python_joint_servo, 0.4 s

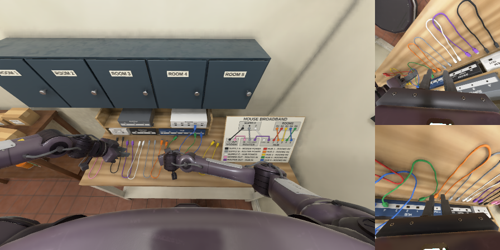R joints 34 13 -82 89 -10 -63 74, 446 114 82, 53 21 -82, -37 93 0, 16. L joints -28 102 -7 119 -27 1 72, 410 317 185, 32 -33 -89, 72 70 0, 28. Torso joints 785. Base. Head 0 52. Camera 130 3 769, 61 0 -79, 0 -100 0
right.servo_j([0.601, 0.228, -1.431, 1.545, -0.173, -1.100, 1.291])
right.gripper.move(0.016)
left.servo_j([-0.490, 1.779, -0.123, 2.083, -0.480, 0.017, 1.259])
left.gripper.move(0.028)
torso.move(0.785)
base.move(0.000, 0.000, 0.000)
head.move(-0.001, 0.907)

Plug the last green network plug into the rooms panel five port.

right.servo_j([0.604, 0.210, -1.481, 1.467, -0.119, -1.040, 1.284])
